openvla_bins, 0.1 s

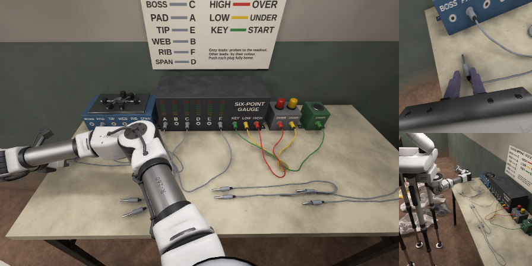R -463 79 691, 13 1 99, 98 12 -13, 23. Base. Head 20 44. Camera 1355, 0 -72 -69

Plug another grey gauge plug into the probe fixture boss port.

128 128 128 128 128 128 52 128 128 128 128 128
